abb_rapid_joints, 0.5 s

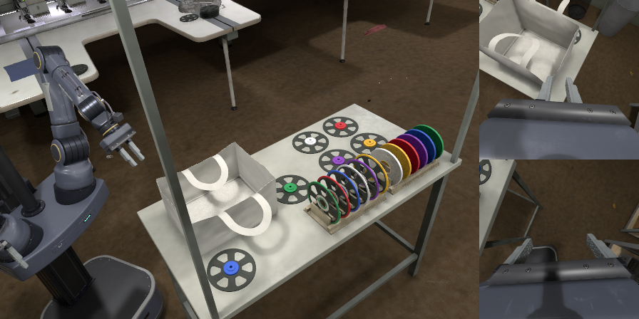R joints -1 -13 -7 113 -22 56 0, 377 -329 270, 38 -1 -92, -3 -100 0, 110. L joints -13 -11 4 125 -37 35 27, 411 188 271, 64 -9 -77, -14 -99 0, 26. Torso joints 521. Base. Camera 1234 -519 1051, -39 66 -63, 90 43 -11
T_ROB_R: MoveAbsJ [-1.2,-12.7,-7.2,112.5,-22.1,56.4,0.0], vmax, fine, tool0;
T_ROB_R: g_MoveTo 110.0;
T_ROB_L: MoveAbsJ [-13.3,-11.2,3.8,125.4,-37.0,35.3,27.0], vmax, fine, tool0;
T_ROB_L: g_MoveTo 26.1;
Set_torso [521.0];
Set_base [0.0,0.0,0.0];

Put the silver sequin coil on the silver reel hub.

T_ROB_R: MoveAbsJ [-1.2,-12.6,-7.1,112.5,-22.1,56.5,0.1], vmax, fine, tool0;
T_ROB_L: MoveAbsJ [-13.3,-11.2,3.8,125.4,-37.0,35.2,27.0], vmax, fine, tool0;
Set_base [-38.1,155.2,-15.1];
